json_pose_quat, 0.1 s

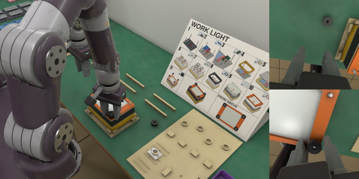R 318 -55 895, 0 1 -100, 44 -90 -1, 35. L 359 180 921, 0 0 -100, 1 -100 0, 34. Base. Camera -6 -555 1543, 48 56 -67, 76 -65 0
{"right": {"position": [0.318, -0.055, 0.895], "rotation": [0.004, -0.974, -0.228, -0.003], "gripper": 0.035}, "left": {"position": [0.359, 0.180, 0.921], "rotation": [0.001, 1.000, 0.006, 0.001], "gripper": 0.034}, "base": [0.000, 0.000, 0.000]}

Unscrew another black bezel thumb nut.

{"right": {"position": [0.318, -0.054, 0.895], "rotation": [0.003, -0.999, 0.039, -0.003]}}
